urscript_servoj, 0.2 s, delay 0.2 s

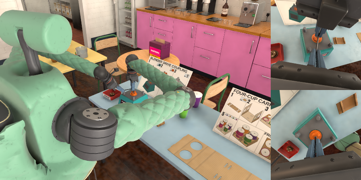R joints 76 6 -83 82 -105 93 105, 773 215 176, 0 0 -100, -50 -87 0, 4. L joints 98 64 -121 126 -137 38 56, 706 252 177, 57 -33 -75, -50 -87 0, 4. Torso joints 713. Base. Camera -211 -656 946, 65 56 -51, 65 -76 -1
servoj([1.3215, 0.1025, -1.4500, 1.4296, -1.8395, 1.6211, 1.8284]) # right
rq_move(245) # right
servoj([1.7164, 1.1214, -2.1040, 2.2042, -2.3974, 0.6695, 0.9705]) # left
rq_move(246) # left
set_torso([0.713])
set_base([0.000, 0.000, 0.0000])

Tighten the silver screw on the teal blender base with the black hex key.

servoj([1.3104, 0.0977, -1.4258, 1.4291, -1.8555, 1.6430, 2.0326]) # right
rq_move(255) # right
servoj([1.7902, 1.1447, -2.1666, 2.1340, -2.0854, 0.5073, 0.5172]) # left
rq_move(255) # left
set_torso([0.706])
set_base([0.000, 0.000, 0.0004])
